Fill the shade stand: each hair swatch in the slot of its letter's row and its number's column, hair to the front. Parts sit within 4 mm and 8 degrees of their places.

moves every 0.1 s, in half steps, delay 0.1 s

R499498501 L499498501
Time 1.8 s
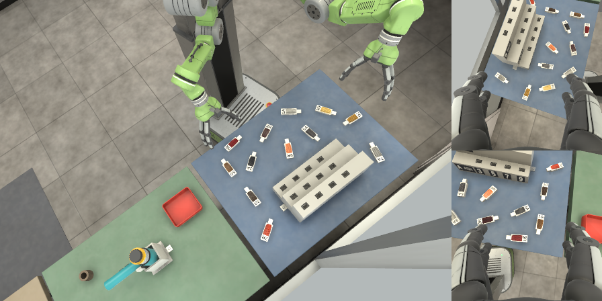C568 R462768370535585461432495427126t518426647i518574647m482574647r482426647e453743465 L585739390474587457422507562126t518574647i518426647m482426647r482574647e557725466

B503497495
B511488484
B522476469
B531465456
B536459448
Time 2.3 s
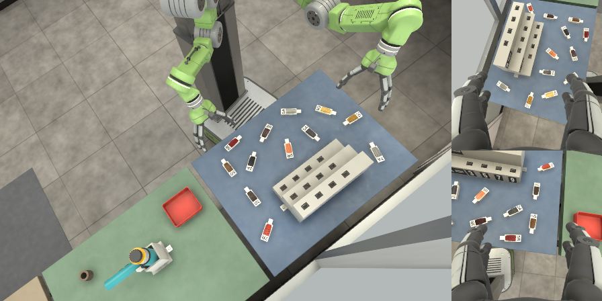C568 R453767361532585458427494432126t518426647i518574647m482574647r482426647e451743453 L577738371471586459427508568126t518574647i518426647m482426647r482574647e555725446

B538457446
B535461450
B528468459
B518479472
B508491487
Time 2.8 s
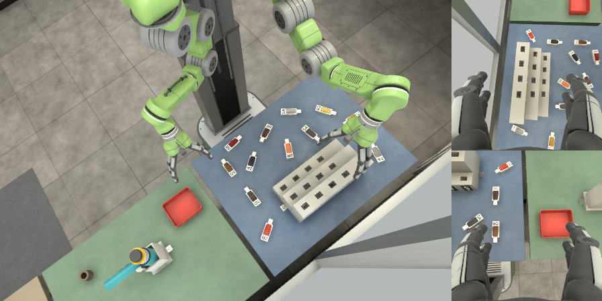C568 R430769336525585454417495445126t518426647i518574647m482574647r482426647e446743432 L554740326465587465439507579126t518574647i518426647m482426647r482574647e546725408

R504494516
hold
L504500504
hold
hold
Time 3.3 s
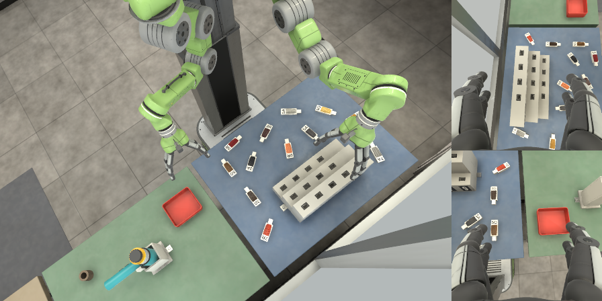C568 R431768339525585453416494445126t518426647i518574647m482574647r482426647e445743432 L555739328464586465439507579126t518574647i518426647m482426647r482574647e546725407

hold
hold
hold
hold
hold
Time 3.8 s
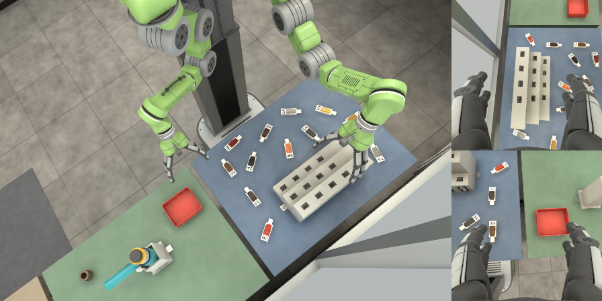C568 R430768338525585454416495445126t518426647i518574647m482574647r482426647e445743431 L554739327465587465439507579126t518574647i518426647m482426647r482574647e546725407

hold
R499498499e496508496 L499498499e502502496
Re496516493 Le505508493
Re495522491 Le505512490
Re493524490 Le505514490
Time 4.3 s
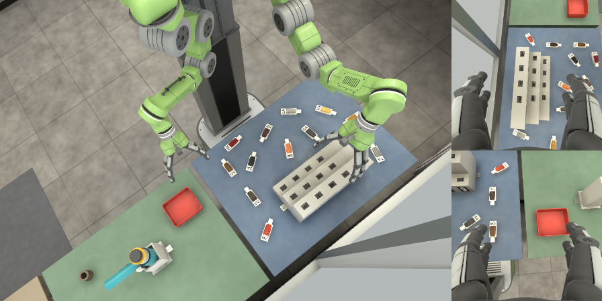C568 R430768337525585454416494445126t518426647i518574647m482574647r482426647e445746430 L555739327464587465439507579126t518574647i518426647m482426647r482574647e546727406

Re495524488 Le505512490
Re496520490 Le503506494
Re495518491
R499500501
L498500504
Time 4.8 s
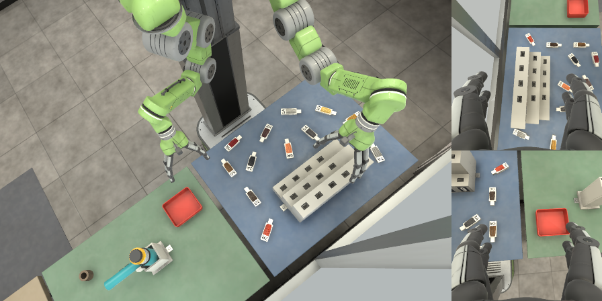C568 R430768337525585453416494445126t518426647i518574647m482574647r482426647e444751428 L555739327465587465439507579126t518574647i518426647m482426647r482574647e547729405

hold
hold
hold
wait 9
L497502506499506499500t500495500i500505500m500505500r500495500
L493508507496514496500t500489500i500511500m500511500r500489500
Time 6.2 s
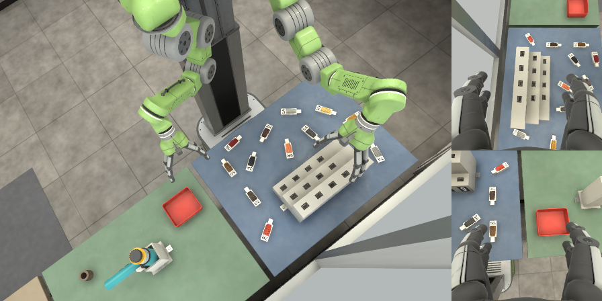C568 R430768337525585454416495445126t518426647i518574647m482574647r482426647e444751428 L554739327464587465441508580126t518573647i518427647m482427647r482573647e547729405

L488516511492524491500t500488500i500512500m500512500r500488500
L485520516488530490500t500491500i500511500m500511500r500489500
L481524520486532488500t500494500i500511500m500511500r500489500
L478528523486534488500t500495500i500511500m500511500r500489500
L475532529486536488500t500495500i500511500m500511500r500489500
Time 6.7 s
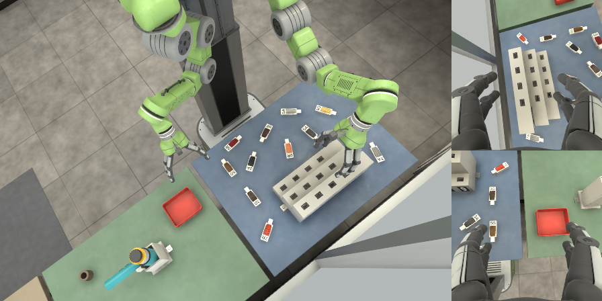C568 R430768338525585454416495445126t518426647i518574647m482574647r482426647e444751428 L550745331463587466465521591095t518557647i518446647m482446647r482554647e544734409

L472534531486536488500t500493500i500511500m500511500r500489500
L470534533488534487500t500492500i500511500m500511500r500489500
L470534533488534487500t500492500i500512500m500512500r500489500
L470534533488536487500t500491500i500512500m500512500r500488500
L472534531489536488500t500491500i500512500m500512500r500488500
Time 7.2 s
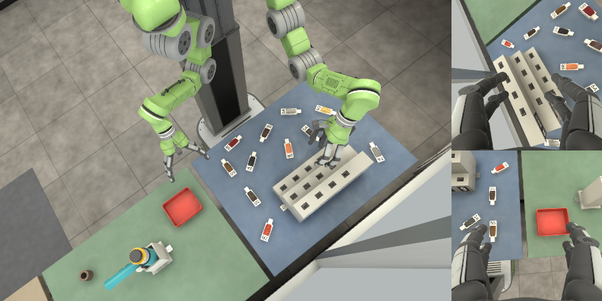C568 R430768338525585454416495445126t518426647i518574647m482574647r482426647e444751428 L543755339463587467499535594066t518546647i518463647m482463647r482537647e538743417

L472532531489536488500t500491500i500505500m500505500r500495500
L473532533491536487500t500490500i500505500m500505500r500495500
L472532534491536487500t500492500i500501500m500501500r500499500
L470530533493536487500t500496499i500510498m500510498r500490498
L472530534493536487500t500498500i500501500m500501500r500498500
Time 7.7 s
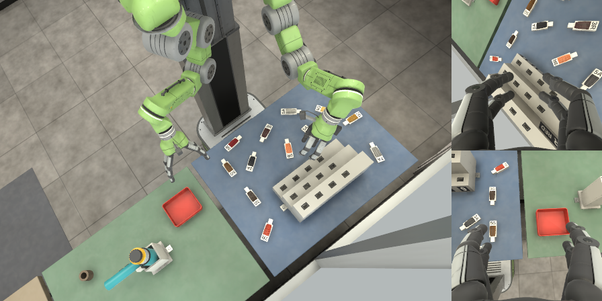C568 R430768338525585454416495445126t518426647i518574647m482574647r482426647e444751428 L536763347463589472533541585044t518532647i518472647m482472647r482528647e532749425

L472530534493536487500t500496499i500504499m500504499r500496499
L472530534493536487500t500489498i500511497m500511497r500489497
L472528534495536486500t500497500i500498500m500498500r500502500
L472528534495536486500
L472528534496536487500r500508502
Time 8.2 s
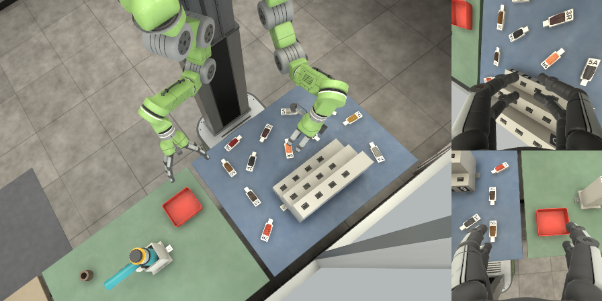C568 R430768338525585454416495445126t518426647i518574647m482574647r482426647e444751428 L528771356467592478564539566035t518527646i518475646m482475646r482525646e526752433

L472528534496536487500
L472528534496536487500
L473528536498538486500
L472528537498538486500
L470526536498536486500
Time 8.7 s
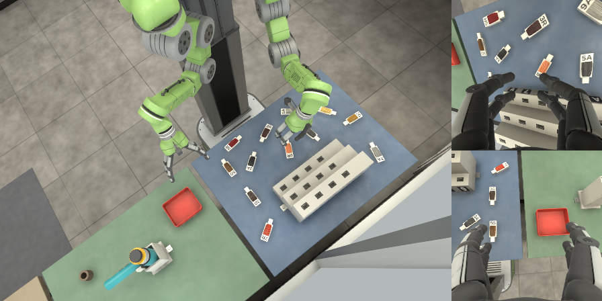C568 R430768337525585454416495445126t518426647i518574647m482574647r482426647e444751428 L521779365472595486587531539039t518528647i518472646m482472646r482528647e521753441

L470526536499536487500
L472528537499536487500
L472526537499536487500
L470524536499536487500
L469524537499538487500
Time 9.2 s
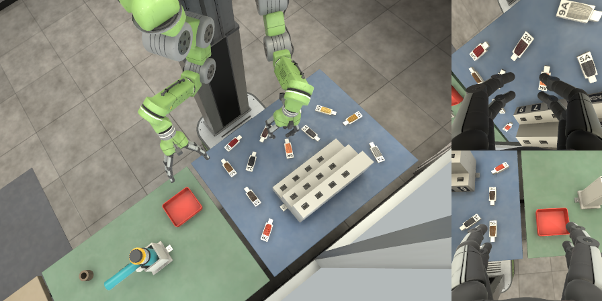C568 R430768338525585454416495445126t518426647i518574647m482574647r482426647e444751428 L514786375480598492598520508039t518528647i518472646m482472646r482528647e517755450

L470524538498538486500
L472524537498536486500
L472528534501536486500
L475532532502536487500
L479536527502536487500
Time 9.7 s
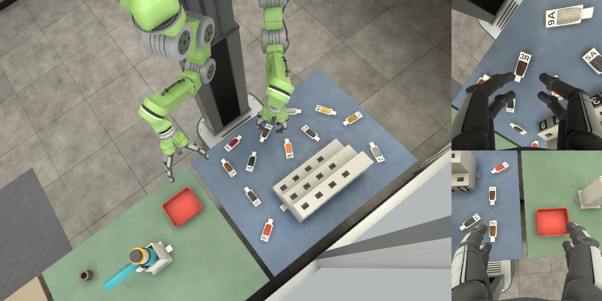C568 R430768338525585454416495445126t518426647i518574647m482574647r482426647e444751428 L507794384492600497596507474040t518528647i518472646m482472646r482528647e514756459

L482538522500536489500
L487538515500530489500
L491534511502522490500
L495526507503512494500
L498518504
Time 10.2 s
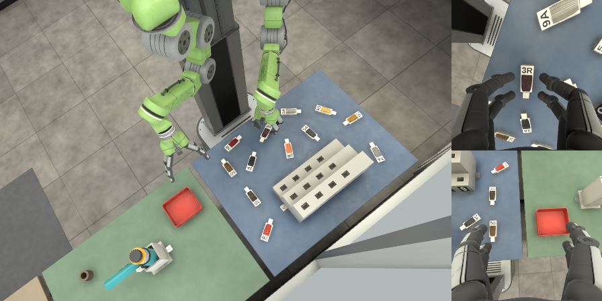C568 R430768338525585454416495445126t518426647i518574647m482574647r482426647e444751428 L504803388500600500588499452040t518528647i518472646m482472646r482528647e514758462

Le501474504
L500502500
hold
hold
L501512499500502500500
L501524499t500497500i500502500m500502500r500497500
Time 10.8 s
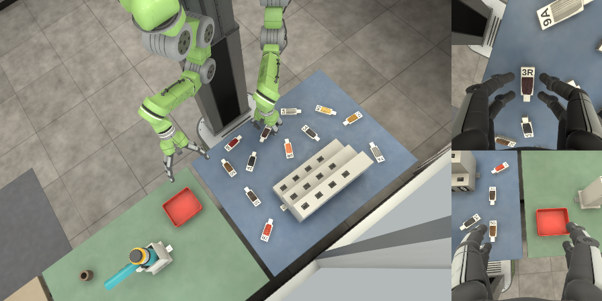C568 R430768338525585454416495445126t518426647i518574647m482574647r482426647e444751428 L504804388500600500588500452040t518528647i518472646m482472646r482528647e514759462

L501528499t500495500i500504500m500504500r500495500
L500524500i500504500m500504500r500495500
L499522501t500495500i500504500m500504500r500495500
L500518500t500495500i500504500m500504500r500495500
L500510500t500495500i500504500m500504500r500495500
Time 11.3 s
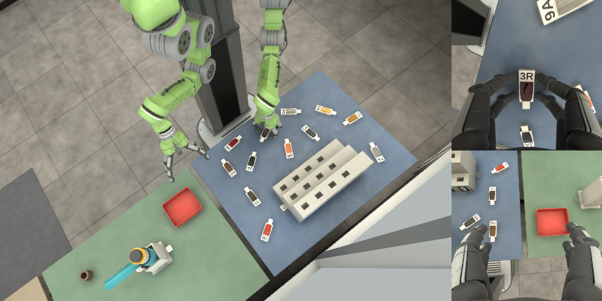C568 R430768338525585454416495445126t518426647i518574647m482574647r482426647e444751428 L504811387500600500587500451029t518522646i518477646m482477646r482522647e514760462

Lt500495500i500504500m500504500r500495500
L500504503501500501500t500501500i500499500m500499500r500498500
Lt500494497i500509497m500509497r500490496
Lt500487495i500519493m500519493r500481493
Lt500481492i500527489m500527489r500475489
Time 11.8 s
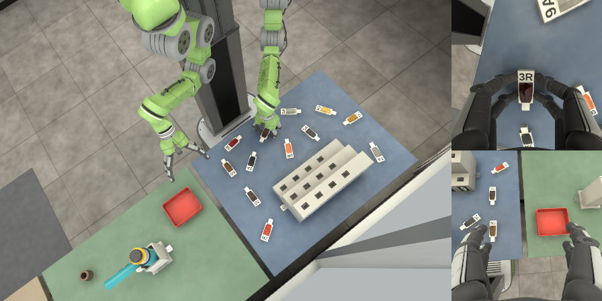C568 R430768338525585454416495445126t518426647i518574647m482574647r482426647e444751428 L504812387500600500587500451024t518518646i518478646m482479646r482519646e514760462

Rt500503500i500497500m500498500r500503500 Lt500483493
R502502496497502494500t500508500i500492500m500492500r500508500 L500494503t500483493i500525490m500525490
R505504487493506490500t500512500i500488500m500488500r500512500 L503484500500502497500
R508508476491512484500t500510500i500489500m500489500r500511500 L509468492500508489500
R510512469488516478500t500508500i500489500m500489500r500511500 L515458486501514483500
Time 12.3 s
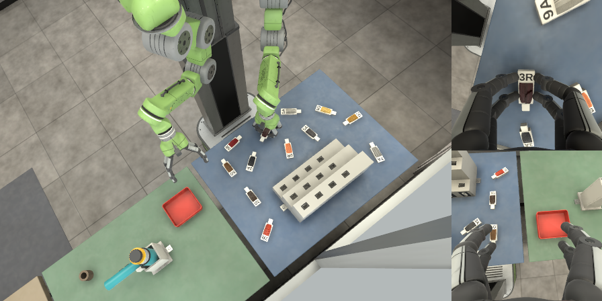C568 R431769335528581449414498449107t518438647i518561647m482562647r482439647e444752428 L505808386503600500586497449022t518518646i518480646m482480646r482518646e514759461

R513516461485516473500t500506500i500489500m500489500r500511500 L519456482501520477500
R515518454481516471500t500505500i500489500m500489500r500511500 L522460480501524472500
R519522447480516470500t500506500i500489500m500489500r500511500 L525468474503526470500
R519524441480516470500t500507500i500489500m500489500r500511500 L529474473503526470500
R521526440480516470500t500508500i500489500m500489500r500511500 L534478469501526469500
